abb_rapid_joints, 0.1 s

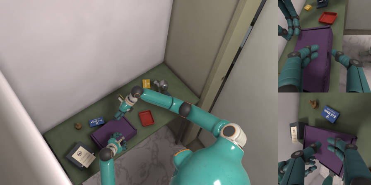R joints 68 22 -25 69 63 -82 122, 613 -3 131, 19 55 -81, 16 -83 -53, 14, tips 0 -17 146, 12 15 146, -12 15 147. L joints 43 35 -21 104 70 -75 34, 503 64 105, 23 -68 -70, -94 2 -34, 32, tips 0 25 146, 12 -23 147, -12 -25 147. Torso joints 471. Base. Camera 13 509 1660, 34 -41 -85, -73 -68 3
T_ROB_R: MoveAbsJ [68.4,21.8,-24.8,69.0,63.2,-81.8,122.0], vmax, fine, tool0;
T_ROB_R: g_MoveTo 14.3;
T_ROB_R: Set_thumb [0.0,-16.6,145.8];
T_ROB_R: Set_index [11.5,14.6,146.5];
T_ROB_R: Set_middle [-11.5,14.9,146.5];
T_ROB_L: MoveAbsJ [43.3,35.4,-21.0,103.7,70.0,-74.9,34.2], vmax, fine, tool0;
T_ROB_L: g_MoveTo 32.2;
T_ROB_L: Set_thumb [0.0,25.5,145.6];
T_ROB_L: Set_index [11.5,-23.1,146.7];
T_ROB_L: Set_middle [-11.5,-24.5,146.7];
Set_torso [471.3];
Set_base [0.0,0.0,0.0];

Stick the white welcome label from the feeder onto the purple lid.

T_ROB_R: MoveAbsJ [64.9,23.2,-21.7,73.3,67.0,-84.2,124.9], vmax, fine, tool0;
T_ROB_R: g_MoveTo 14.2;
T_ROB_R: Set_thumb [0.0,-16.4,146.2];
T_ROB_R: Set_index [11.5,14.3,146.7];
T_ROB_R: Set_middle [-11.5,14.7,146.9];
T_ROB_L: MoveAbsJ [35.3,36.1,-19.7,111.7,61.4,-67.0,35.5], vmax, fine, tool0;
T_ROB_L: g_MoveTo 29.2;
T_ROB_L: Set_thumb [0.0,23.7,144.8];
T_ROB_L: Set_index [11.5,-22.1,146.7];
T_ROB_L: Set_middle [-11.5,-22.5,146.8];
Set_base [0.2,0.2,0.0];
